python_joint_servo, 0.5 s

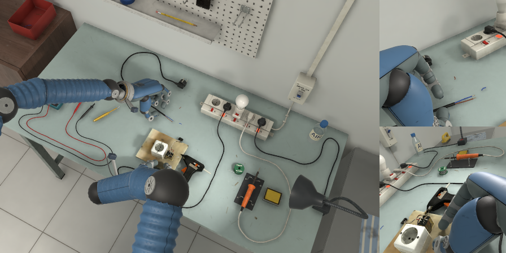R joints 107 -10 41 104 65 84 39, 671 -31 795, 70 16 -70, 17 -98 -6, 7, tips 27 51 198, 29 99 200, 11 70 120, -18 65 106. L joints 103 12 31 63 -24 -9 3, 905 99 776, -2 -31 -95, -98 19 -4, 9, tips 29 -50 176, 32 -101 178, 10 -69 119, -19 -64 107. Torso joints 213. Camera 225 -335 2181, 42 18 -89, 44 -90 3
right.servo_j([1.866, -0.168, 0.719, 1.823, 1.130, 1.458, 0.674])
right.gripper.move(0.007)
right.move_thumb(0.027, 0.051, 0.198)
right.move_index(0.029, 0.099, 0.200)
right.move_middle(0.011, 0.070, 0.120)
right.move_ring(-0.018, 0.065, 0.106)
left.servo_j([1.791, 0.215, 0.545, 1.103, -0.427, -0.154, 0.057])
left.gripper.move(0.009)
left.move_thumb(0.029, -0.050, 0.176)
left.move_index(0.032, -0.101, 0.178)
left.move_middle(0.010, -0.069, 0.119)
left.move_ring(-0.019, -0.064, 0.107)
torso.move(0.213)

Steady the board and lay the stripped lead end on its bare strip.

right.servo_j([1.858, -0.171, 0.713, 1.818, 1.125, 1.456, 0.678])
right.gripper.move(0.008)
right.move_ring(-0.018, 0.064, 0.107)
left.servo_j([1.694, 0.278, 0.710, 1.012, -0.529, -0.249, -0.040])
left.move_index(0.032, -0.100, 0.178)
left.move_middle(0.010, -0.070, 0.119)
left.move_ring(-0.019, -0.065, 0.107)
